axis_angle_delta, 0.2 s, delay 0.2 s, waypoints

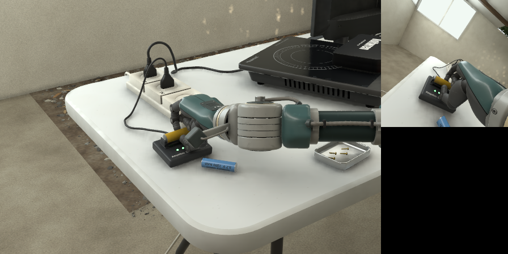R 671 -531 33, 50 -34 -80, 56 -57 59, 3, tips 17 35 106, 18 62 109, 6 45 62, -10 42 56, -22 42 51. Camera 430 274 467, 24 -87 -44, -97 -24 -4

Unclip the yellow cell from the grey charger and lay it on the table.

position: 0.1 -0.1 0.6; rotation: -0.91 0.39 -0.12 0.5; gripper: 0.0; thumb: 0.2 1.9 -1.1; index: 0.5 -2.1 -1.5; middle: 0.0 0.0 0.0; ring: 0.0 0.0 0.0; little: 0.0 0.0 0.0
